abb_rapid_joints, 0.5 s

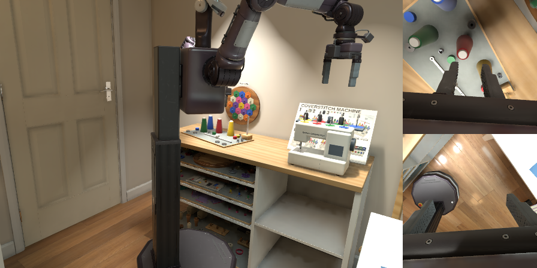R joints -2 143 5 96 -84 53 103, 400 -433 1201, 0 0 -100, 0 -100 0, 110. L joints -12 117 -13 89 -64 27 -9, 383 582 964, -1 0 -100, 97 -23 0, 35. Torso joints 716. Base. Camera -309 -1202 1251, 28 93 -25, 96 -29 3
T_ROB_R: MoveAbsJ [-1.9,143.4,5.2,96.0,-83.8,53.2,102.7], vmax, fine, tool0;
T_ROB_R: g_MoveTo 110.0;
T_ROB_L: MoveAbsJ [-11.6,117.2,-13.4,88.8,-64.3,27.2,-8.8], vmax, fine, tool0;
T_ROB_L: g_MoveTo 34.6;
Set_torso [715.5];
Set_base [0.0,0.0,0.0];

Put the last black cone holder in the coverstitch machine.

T_ROB_R: MoveAbsJ [-1.8,143.4,5.1,96.1,-83.8,53.2,102.7], vmax, fine, tool0;
T_ROB_L: MoveAbsJ [-40.5,111.0,2.1,75.3,-53.8,25.0,7.0], vmax, fine, tool0;
Set_base [0.0,0.1,0.0];
